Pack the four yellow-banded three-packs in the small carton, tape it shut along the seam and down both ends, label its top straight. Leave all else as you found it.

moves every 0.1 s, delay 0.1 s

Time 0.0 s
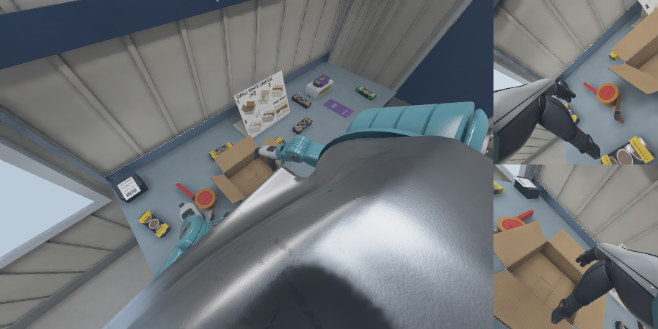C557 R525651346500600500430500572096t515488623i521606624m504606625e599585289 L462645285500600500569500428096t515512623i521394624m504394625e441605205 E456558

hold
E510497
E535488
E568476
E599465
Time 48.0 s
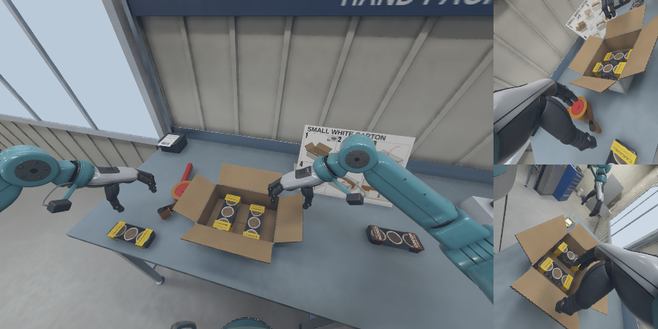C542 R535600320500600501403499525078t515500624i521593626m504594626e611577273 L421600323500600501438501422078t515500625i522407625m505407625e373562241 E500542

L467541494500482501500
L469544494500483500500
L471546494500485500500
L473547495500485500500
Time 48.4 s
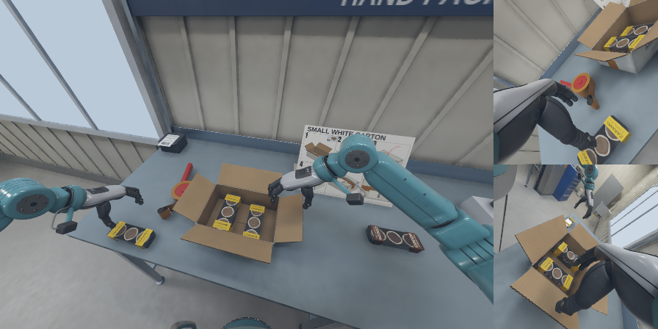C542 R535600320500600501403499525078t515500624i521593626m504594626e611577273 L407616320500600500460501408078t515500625i522407625m505407625e370556232 E500542

L480537496499488500500
L490519497
hold
hold
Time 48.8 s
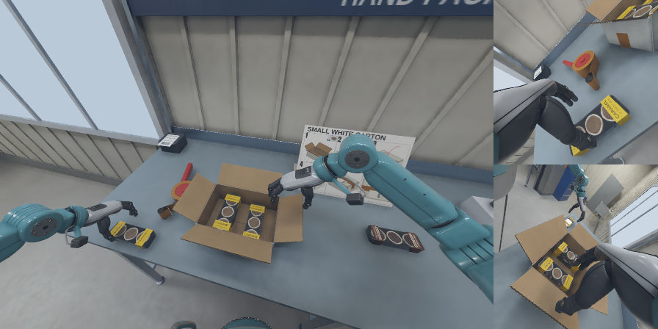C542 R536600320500600501403499525078t515500624i521593626m504594626e611577273 L398631318501600500475500403078t515500625i522407625m505407625e372563229 E500542

hold
L500514501
L499527500
L498532500
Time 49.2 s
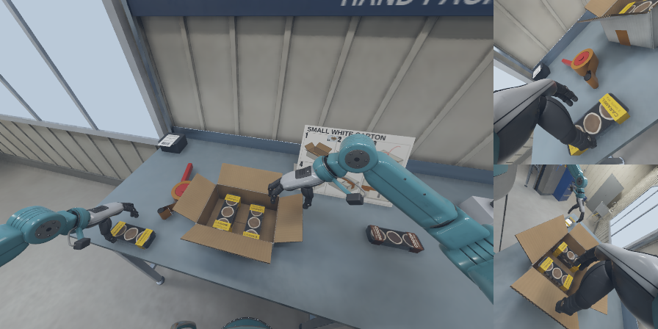C542 R535600320500600501403499525078t515500624i521593626m504594626e611577274 L398635318501600500475500403078t515500625i522407625m505407625e373565229 E500542

L498529500
L499523500
L500517499
L500509500
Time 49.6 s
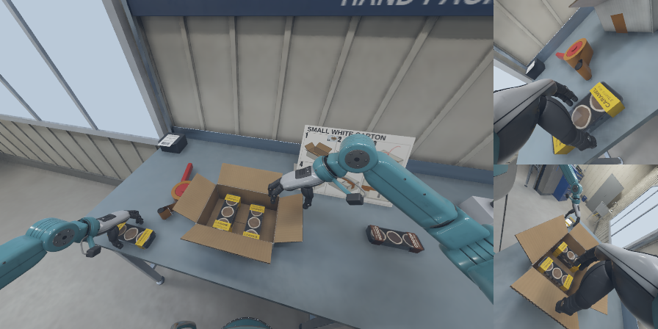C542 R535600320500600501403499525078t515500624i521593626m504594626e611577273 L398646318501600500475500403078t515500625i522407625m505407625e376573229 E500542

L500503500
hold
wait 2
Lt500495500i499506500m499505500
Lt500489500i499511500m499511500
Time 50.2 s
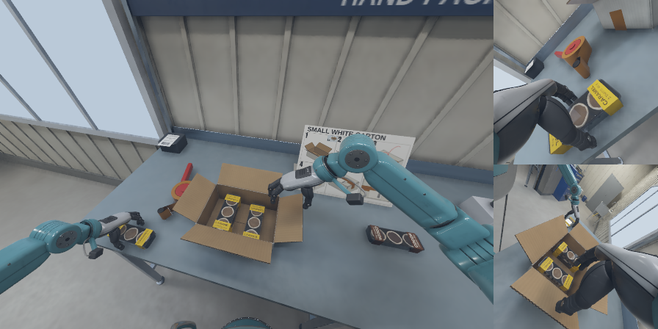C542 R535600320500600501403499525078t515500624i521593626m504594626e611577273 L398647318500600500475500403078t515500625i522407625m505407625e377575229 E500542

Lt500489500i500512500m500512500
Lt500489500i500512500m500512500
Lt500491500i500505500m500505500
Lt500495500i500504500
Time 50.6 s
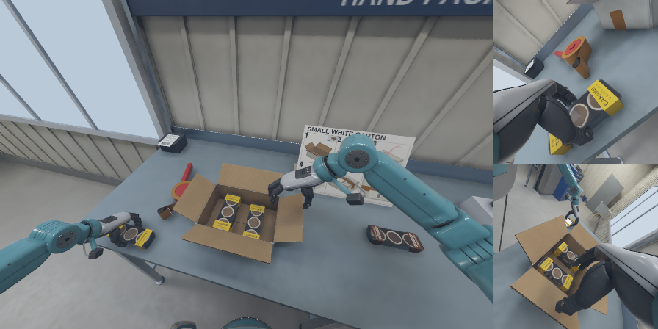C542 R535600320500600501403499525078t515500624i521593626m504594626e611577273 L398647318500600500475500403055t516490625i521420626m504420626e377575229 E500542

Lt501477497i500513498m500507498
Lt503461490i499524494m501513496
R510496500 L500491500t503456487i499528493m501515496
R527490500 L500474500t504455486i499530492m500517496
R540486500 L502460500
R544484500 L506455500500502500500t503456486
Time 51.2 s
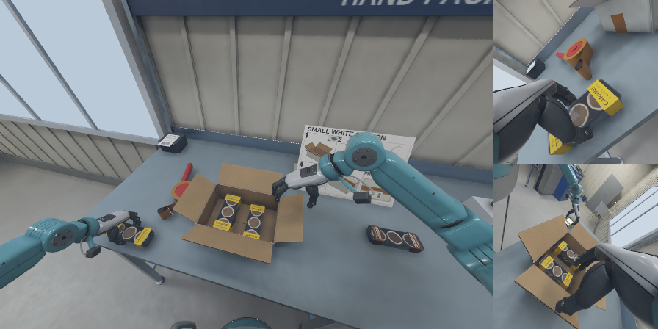C542 R541598320500600501403499525078t515500624i521593626m504594626e614575271 L398642318500600500475500403052t516487625i521421625m504421625e376571229 E500542

R544484501 L512455502500505500500t503460488i500527493m501515496
R543484501 L519454503500508500500t502465491i500523495m501513497
R533488500 L525454503500511500500t501471493i500520496m501511497
R517494500 L529454502500513500500t501474495i499517497m500510498
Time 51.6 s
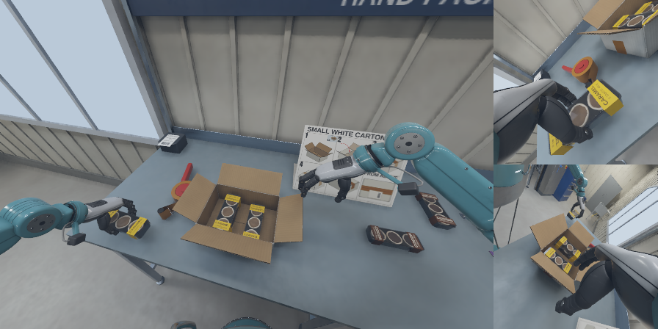C542 R559591320499600501403499525078t515500624i521593626m504594626e624568264 L402623319500600500469500405052t516488625i521421625m504421625e371558230 E500542

L532456502500514500500t501476496i499516498
L535459503499515500500t501475496
L540463504499516499500t501473495i500518497
L545468505500518499500t502468493i500521496m501512497
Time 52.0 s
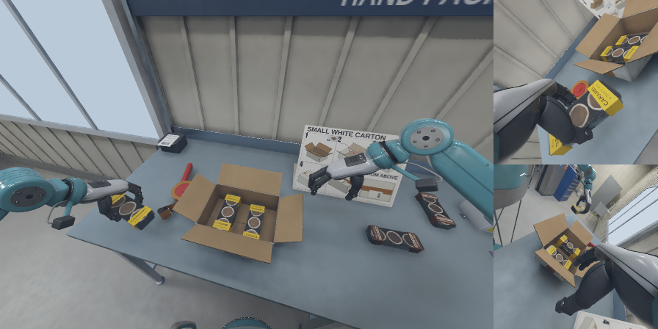C542 R563590320500600501403499525078t515500624i521593626m504594626e626567262 L415605320499600500450500413052t516488624i521421626m504421625e370554236 E500542

L548475505500519500500t502463491i500524495m501513497
L550481505500519500500t503459489i499526493m500515496
L552487505500519499500m500515496
L552491505500519499500
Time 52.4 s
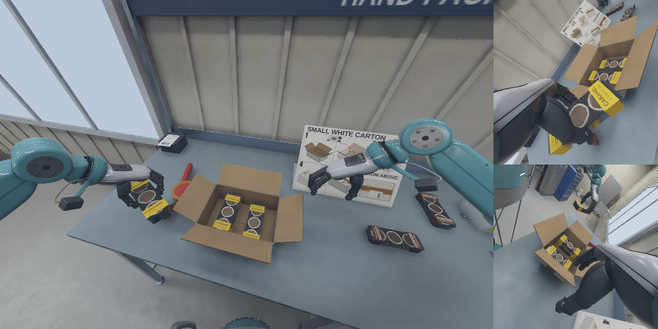C542 R563590320500600501403500525078t515500624i521593626m504594626e626567262 L435594321499600500429499429052t515488624i521422626m504421625e377567251 E500542

L552495505500519499500t503461490i500524494m501513496
L552498505500519500500t503463491i500523495m500513497
L553501505500519500500t502466492i499521495m500512497
L552502505501519499500t502468493i499520496m500511497
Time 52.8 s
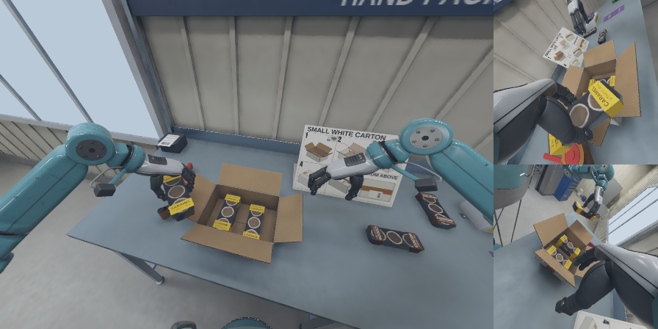C542 R563590320500600501403500525078t515500624i521593626m504594626e626567262 L457592323500600500412500452052t515489624i522422625m504422625e390574268 E500542

L551506505501519499500t502469493i499519496
L551511504500519500500t502470494i500518497m500510498
L550516504500519500500
L549520504500519499500
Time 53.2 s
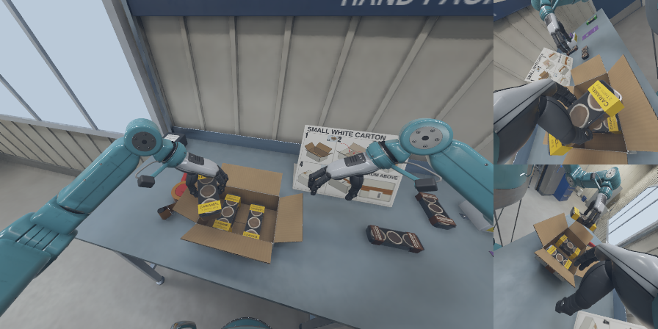C542 R563590320500600501403500525078t515500624i521593626m504594626e626567262 L479594325500600500402500478052t515489624i521422625m504422625e406577282 E500542

L547525504500519499500
L546529504501518500500
L544532504501518500500t502468493i499519496m501511497
L543534504501518499500
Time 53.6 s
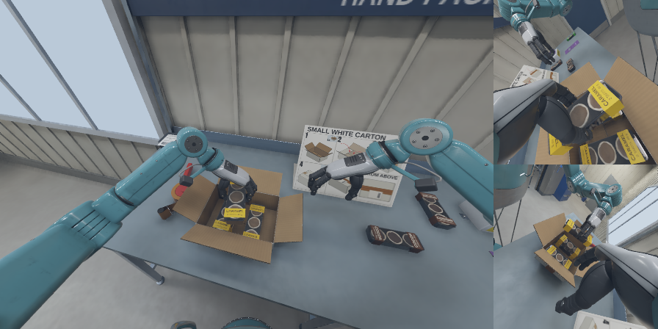C542 R563590320500600501403500525078t515500624i521593626m504594626e626567262 L499605327500600499400500506052t515488624i521422626m504421626e424579289 E500542

L532527502501514499500
L516513501t503467493i500521496m500512497
hold
L499500500500500500500
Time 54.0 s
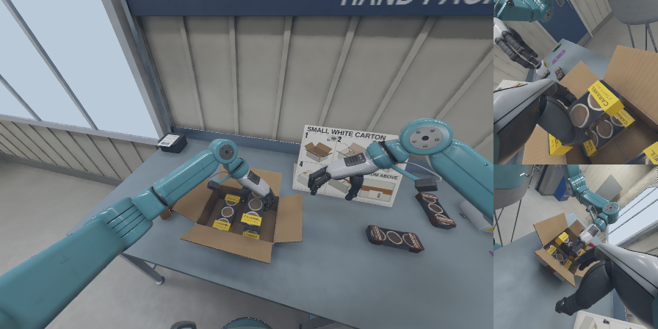C542 R563590320500600501403500525078t515500624i521593626m504594626e625567262 L512615328500600500403500525052t515488624i521422626m504421625e437580291 E500542

hold
hold
L499512500
L498525500499499500500
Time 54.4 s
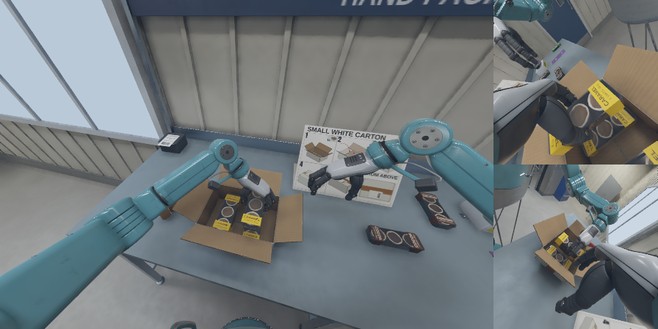C542 R563590320500600501403499525078t515500624i521593626m504594626e625567262 L512616328500600500403500525052t516488624i522422626m504421625e438580291 E500542

L498532500
L500532500
L500530500
L500527500
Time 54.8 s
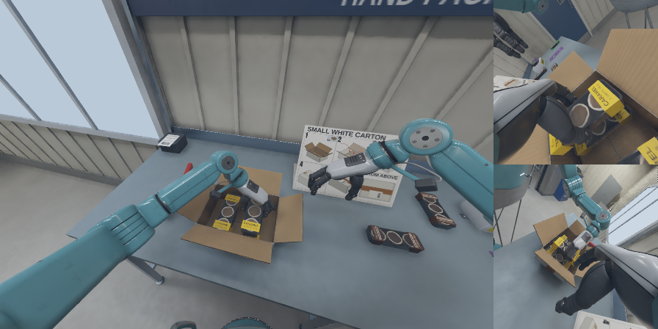C542 R563590320500600501403499525078t515500624i521593626m504594626e626567262 L512627328500600499403501525052t516488624i522422626m504421625e439584289 E500542

L500521500
L500514500
L500507500
hold
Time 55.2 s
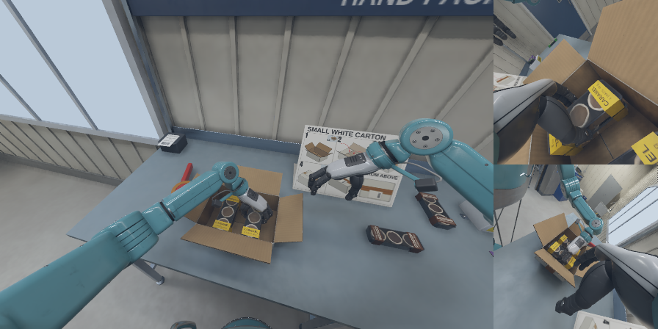C542 R563590320500600501403499525078t515500624i521593626m504594626e626567262 L512636328500600499403500525052t516488624i522422626m504421625e440587287 E500542

hold
hold
Rt500494500i500506500m500506500 Lt501483498i499510498m500506499
Rt500489499i500509500m500511500 Lt500501500i500501500m500501500
Rt500489498i500509499m500511499 Li500499500m500499500
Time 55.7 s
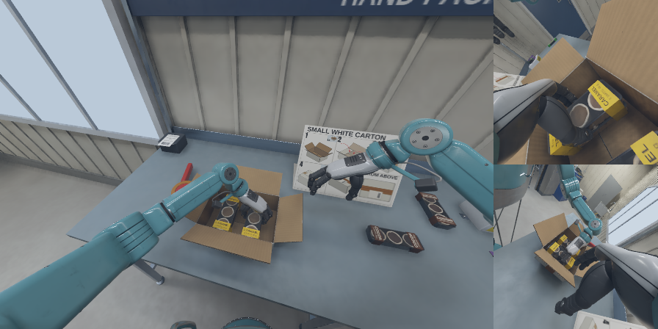C542 R563590320500600501403499525085t515497624i521597626m504597626e626567262 L512637328500600499403500525053t516489624i521421625m504421626e441587287 E500542

Ri500506499 Lt500501500i500498500m500498500
Ri500503499m500503500 Lt500501500i500498500m500497500
Lt500502500i500497500m500497500
Lt500506500i500492500m500492500
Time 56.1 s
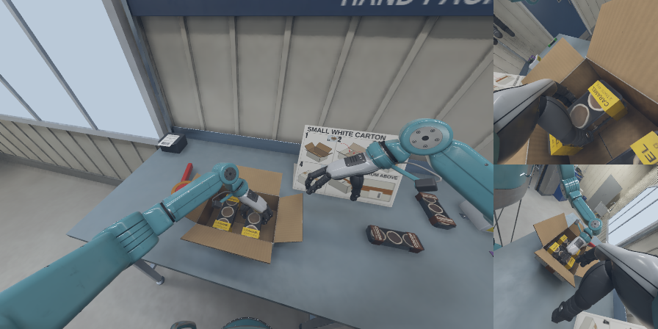C542 R563590320500600501403499525096t515488623i521605625m504606625e626567262 L512637328500600499403500525058t516492624i521419626m504419626e441587287 E500542

Lt500509500i500488500m500488500
Lt500507500
hold
hold
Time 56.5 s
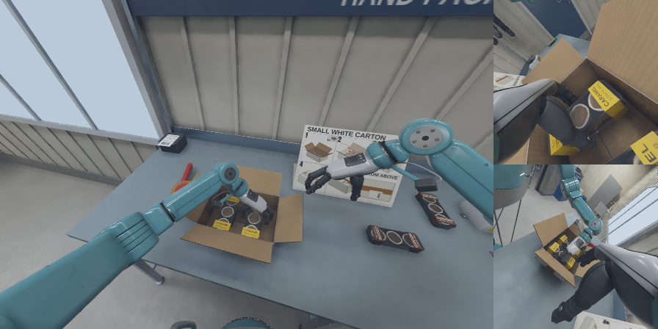C542 R563590320500600501403499525096t515488622i521605624m504606625e626567262 L512637328500600499403500525078t515500625i522408626m504407626e441587287 E500542

Lt500499500
R497502502501503502500 L500494500t500499500
R492505507503508506500 L500482500
R487507510505511509500 L499469500
R485508511505513510500 L499460500
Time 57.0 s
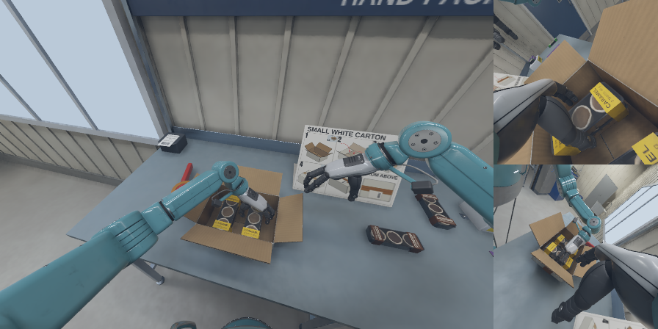C542 R561591321496600503405495530096t515488622i521605624m504606625e626568261 L512634328500600499403500525078t515500624i522407626m504406626e440586287 E500542

R485508511505513510500 L490459502499499498500
R485509511506513511500 L476463504499497496500
R485509511506513511500 L463472505499495493500
R484508510506513510500 L455479506499493492500
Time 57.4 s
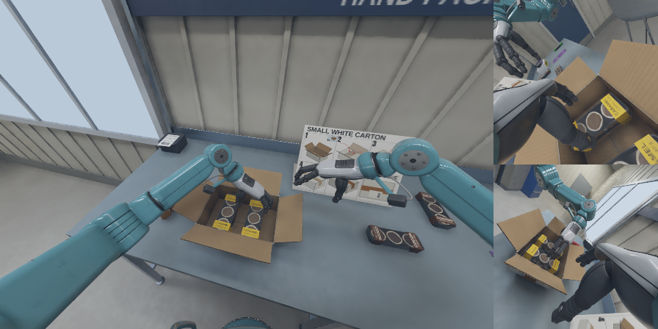C542 R554594326483598512414479546096t515488622i521606624m504606625e625572257 L507617329503600499403503523078t515500624i522407626m504406626e433582289 E500542

R484508510505513510500 L452484506499493491500
R485509510505513510500 L451485507499493491500
R489507508504511508500 L451486507499493491500
R494503504 L451486507499493491500
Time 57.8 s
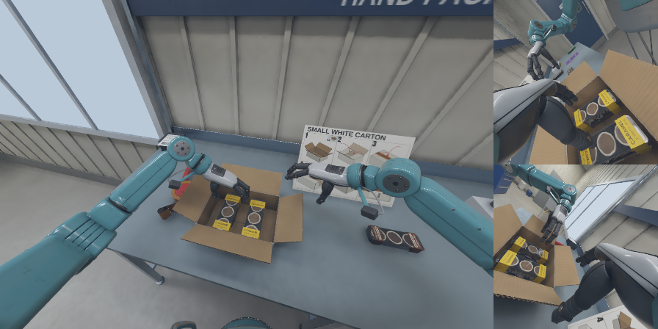C542 R548597331472593524428463559096t515488622i521606624m504606625e623579253 L488609332516599499402516513078t515500624i522407626m504406626e417583283 E500542

R498500501501501501500 L452486507499493492500
L452486506499493492500
L452486506499493491500
L451486507499493491500
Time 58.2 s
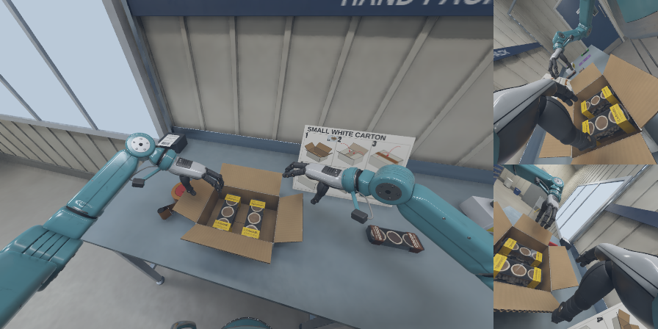C542 R546598332470591527433459562096t515488622i521606624m504606625e622581252 L468603334528596500404528502078t515500624i522407626m504406626e404582276 E500542

L462489506499494493500
L481494502
L496499500
hold
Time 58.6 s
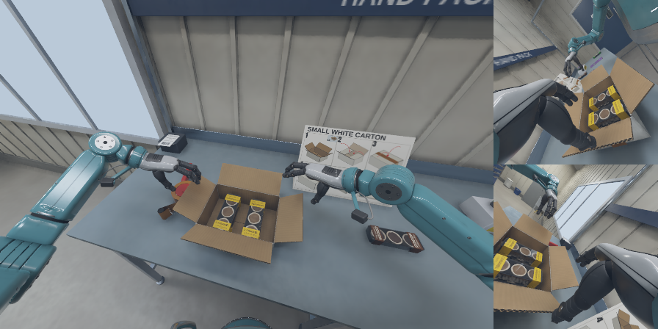C542 R546598332470591527432460562096t515488622i521606624m504606625e622581252 L454598336538592502408538494078t515500624i522407626m504406626e398581271 E500542

hold
hold
hold
hold
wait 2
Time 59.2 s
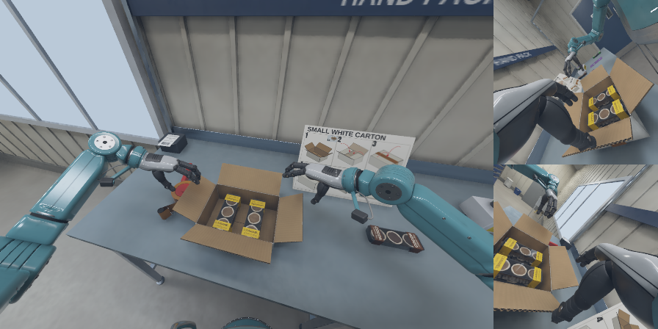C542 R546598332470591527432460562096t515488622i521606624m504606625e622581252 L454599337538593502407538494078t515500624i522407626m504406626e398581271 E500542

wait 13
R500515500 L500515500t500502500i500498500m500498500e499502497
R501530500 L501529501t500508500i500492500m500493500
R500537500 L501536500t500512499i499490500m500488500
R498533501 L503533500i500491498
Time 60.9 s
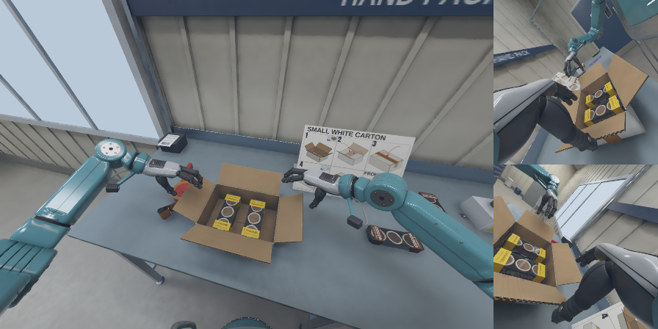C542 R546606332470591527432460562096t515488622i521606624m504606625e621583250 L454606337538593502408538494089t515505625i522401626m504402626e398582271 E500542

R491522503 L509522498
R484508504 L515508496
R480492505 L517495494501502500500
R479482505 L516487494500503500500
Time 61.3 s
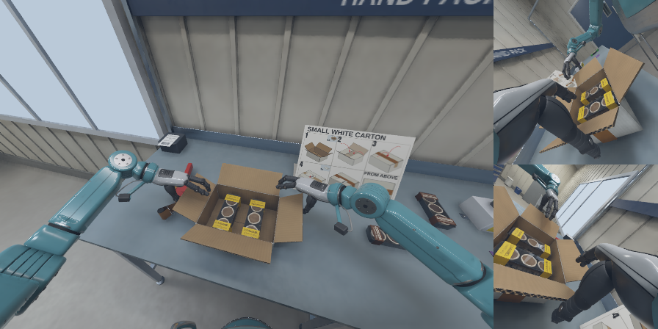C542 R542613334470591527432460562096t515488622i521606624m504606625e618588250 L458613336538593502407538495096t515512623i521398626m504394626e401586269 E500542

R477478506t501500501 L517483494500504500500
R475480507 L518483494500504500500
R474483507 L519484494500504500500
R474488506t502503501 L520486493500504500500t501498501
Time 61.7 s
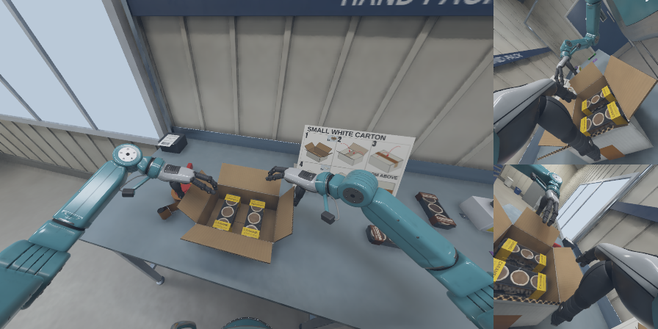C542 R532605336470592527432460562096t514486622i521606624m504606625e611590258 L465607333537593500407537500096t515514622i521399626m504394626e402585271 E500542

R474493506 L520489493500504500500
R474497506 L519492493500504500500t501497501
R475502507t501503501 L519495494500504501500
R476506506t502503501 L520498493500504503500
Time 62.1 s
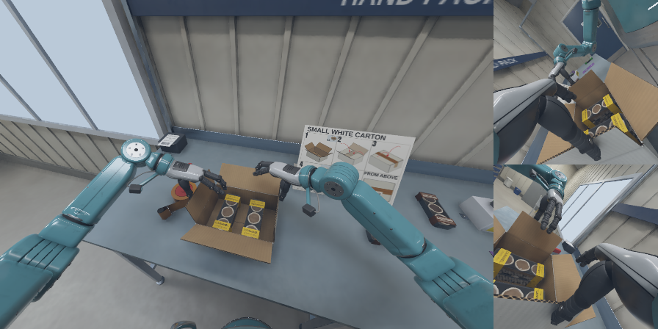C542 R521602339470592527432460561096t515486622i521606624m504606625e602593265 L473603330537593498407537506096t515513623i521399626m504394626e405585274 E500542

R477510506t502504501 L521501493500504505500t500497501
R479513505 L522504493501504506500
R481516504 L521507493501504506500
R484519504t502505501 L521509493501504507500
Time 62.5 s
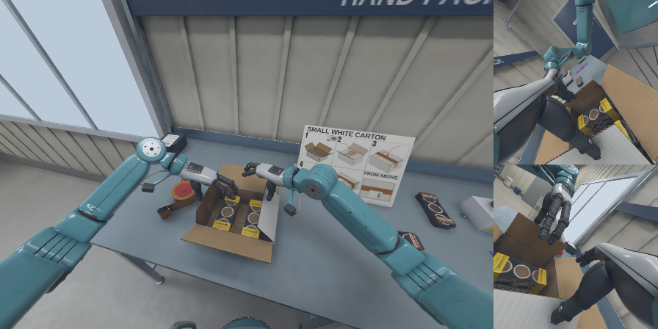C542 R512607341470592527432460562096t515487622i521606624m504606625e594595268 L482604327529596497405530512096t515513623i521399626m504394626e409585277 E500542

R487522503 L519512494501505507500t500497501
R490523503t502505501 L518513494501505507500
R494524502 L517516494501504507500t500496501
R497523501 L516517494501503506500
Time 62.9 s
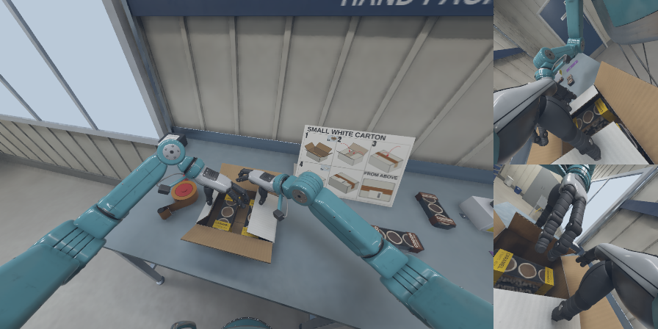C542 R507615343470592527432460562096t516490623i521606624m504606625e589598268 L489609324519598496404519518096t515514623i521399626m504394626e414585281 E500542

R499516500 L514519495501502506500
R500507500 L512520496502502506500t501495502
L510521497502501507500
R501497501 L509522498501500506500t501494502
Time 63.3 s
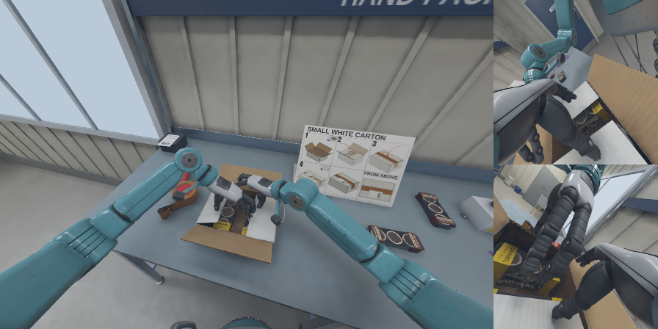C542 R506620343470592527432460562096t516492623i521606624m504606625e588600266 L494617322509600498403509522096t515514622i521399626m504394626e419586282 E500542

R502480501500501500500 L506522499501500505500
R506463503500503500500t500500499 L504521499501500503500
R518462510498507499500t499500500 L502513499
R532472517495512497500t498496500 L501507499500500501500
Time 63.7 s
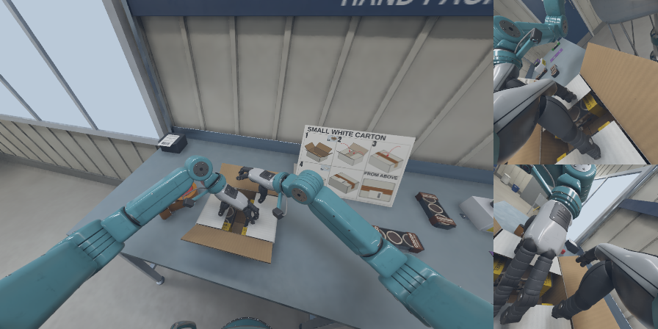C542 R508611343471592527434460564096t517492623i521606624m504606625e589598268 L496625322502600500402502522096t515512623i521399626m504394626e423588282 E500542

R541485522494515495500
R544495523493517495500t499497500 Lm500499499
R545501523493517495500
R543505523493517495500 L500501500m500498500
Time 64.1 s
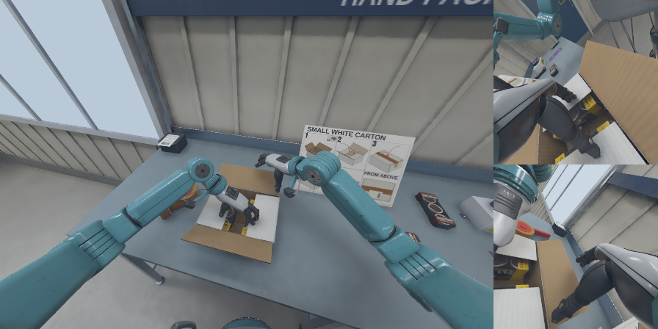C542 R526605352483596524448471580096t515488623i521606624m504606625e592594272 L496625322501600500402501522096t515512623i521399626m504395625e423588282 E500542

R534516518495513496500
R522528512497509497500
R511537505
R503536501
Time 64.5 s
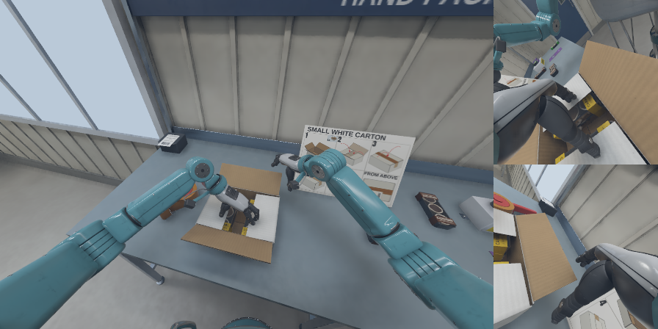C542 R539614359491598519461479590096t515488623i521606624m504606625e594593272 L496625322501600500402501522096t515511623i521399626m504394625e423588282 E500542

R499522494 Lt500498500
R497506489 Lm501498499
R497499491
R498501495
